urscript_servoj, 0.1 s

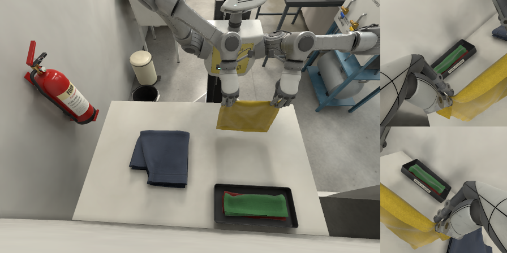R joints 151 56 -116 131 97 -54 94, 513 -44 294, 0 0 -100, 100 8 0, 0, tips 17 40 135, 27 54 136, 7 54 136, -11 52 131. L joints 107 75 -67 136 90 -84 81, 515 147 295, 0 0 -100, -99 13 0, 0, tips 17 -39 135, 28 -53 135, 8 -55 136, -11 -51 132. Torso joints 554. Base. Camera 984 -165 919, -48 -6 -87, -5 100 -4
servoj([2.6366, 0.9834, -2.0253, 2.2837, 1.6923, -0.9431, 1.6330]) # right
rq_move(255) # right
set_thumb([0.017, 0.040, 0.135]) # right
set_index([0.027, 0.054, 0.136]) # right
set_middle([0.007, 0.054, 0.136]) # right
set_ring([-0.011, 0.052, 0.131]) # right
servoj([1.8762, 1.3014, -1.1627, 2.3705, 1.5675, -1.4674, 1.4086]) # left
rq_move(255) # left
set_thumb([0.017, -0.039, 0.135]) # left
set_index([0.028, -0.053, 0.135]) # left
set_middle([0.008, -0.055, 0.136]) # left
set_ring([-0.011, -0.051, 0.132]) # left
set_torso([0.554])
set_base([0.000, 0.000, 0.0000])

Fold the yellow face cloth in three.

set_thumb([0.020, 0.066, 0.125]) # right
set_index([0.021, 0.039, 0.130]) # right
set_middle([0.006, 0.045, 0.132]) # right
set_thumb([0.020, -0.066, 0.124]) # left
set_index([0.022, -0.039, 0.130]) # left
set_middle([0.006, -0.046, 0.132]) # left
set_base([0.000, 0.000, 0.0003])
